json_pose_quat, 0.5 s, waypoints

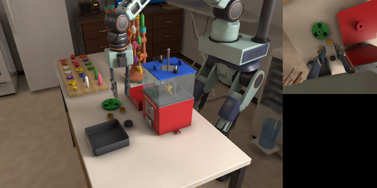R 653 17 99, 2 0 -100, -98 19 -2, 36. Base. Camera 1033 771 578, -46 -73 -51, -84 55 -3
{"arm": {"position": [0.653, 0.017, 0.099], "rotation": [0.008, -0.637, 0.771, -0.006], "gripper": 0.036}, "base": [0.000, 0.000, 0.000]}

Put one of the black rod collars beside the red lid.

{"arm": {"position": [0.626, 0.071, 0.286], "rotation": [0.006, -0.474, 0.881, 0.000], "gripper": 0.030}}
